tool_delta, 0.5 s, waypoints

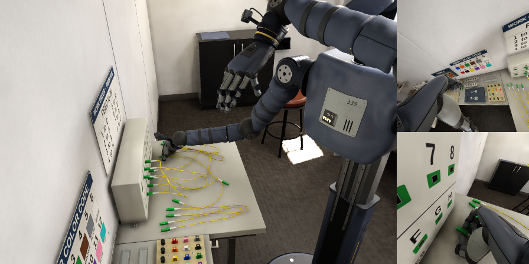R -222 886 1188, -43 90 -5, -10 0 99, 8, tips 18 31 106, 18 63 108, 6 44 74, -10 40 66, -21 39 59. L 89 316 657, 0 100 0, 84 0 54, 96, tips 15 12 123, 21 -106 124, 4 -106 125, -13 -107 122, -28 -104 102. Base. Camera 1787, -2 53 85, 100 5 0

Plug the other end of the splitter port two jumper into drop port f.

R497482499500500500501t500500500i500500500m500500500r500500500l500500500 L500500500
